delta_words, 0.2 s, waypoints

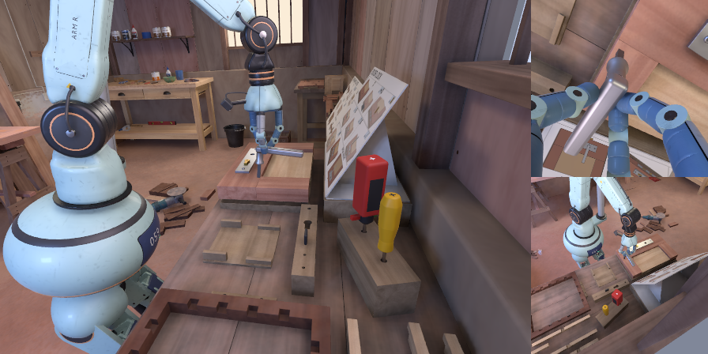R -10 234 705, 2 100 0, 19 0 98, 11, tips 0 -28 146, 5 2 147, -5 2 147. Base. Camera 417, -2 42 91, 100 6 0

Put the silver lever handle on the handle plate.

R left 20 away 90 tipaway 0 open 2t500511496i484491489m516491489 B500500500
